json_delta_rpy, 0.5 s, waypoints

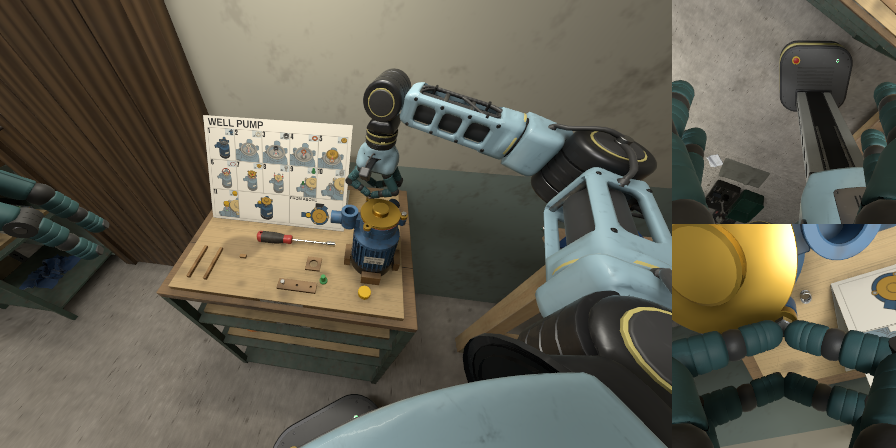R 482 -287 1008, 0 0 -100, 75 66 0, 0, tips 19 -8 109, 19 8 109, -19 5 107, -19 -6 107. L 362 196 1205, 0 0 -100, 0 -100 0, 112, tips 19 66 131, 19 -66 131, -19 -66 131, -19 66 131. Base. Head -24 49. Camera 125 -32 1393, 60 -27 -75, -41 -91 0

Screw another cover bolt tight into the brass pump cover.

{"right": {"position": {"x": -20.8, "y": -3.9, "z": -0.7}, "rotation": {"roll": -0.4, "pitch": -0.1, "yaw": -65.1}, "thumb": {"thumb_x": 0.0, "thumb_y": 6.2, "thumb_z": -4.4}, "index": {"index_x": 0.0, "index_y": -9.7, "index_z": -7.8}, "middle": {"middle_x": 0.0, "middle_y": -6.8, "middle_z": -5.0}, "ring": {"ring_x": 0.0, "ring_y": 6.8, "ring_z": -5.0}}, "left": {"position": {"x": -0.1, "y": -0.4, "z": 0.4}}, "base": {"forward": 0.1, "left": 0.0, "turn_left": 0.0}}
